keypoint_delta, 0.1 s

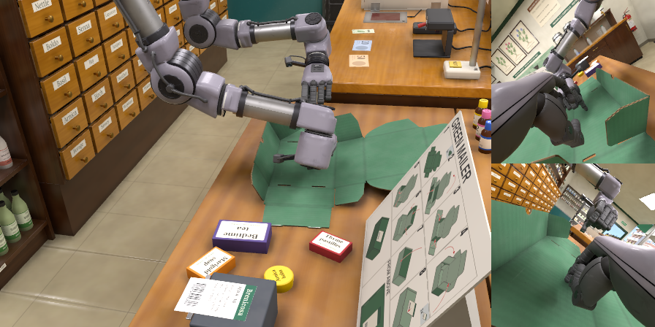R 128 649 1130, 8 90 43, 17 -44 88, 0, tips 21 44 80, 20 40 121, 5 44 75, -11 40 66, -27 38 60. L 131 569 1240, -6 90 -42, 14 43 89, 17, tips 15 -24 109, 23 -69 110, 5 -44 74, -11 -40 66, -27 -37 59. Base. Camera 1504, -3 49 87, 100 6 0

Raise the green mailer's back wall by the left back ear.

R496507499501501498501501498t500500500i499494497m500500500r500500501l500500501 L549495503508503511507511517t500499500i499502500m500500500r500500500l499500500 B500500500
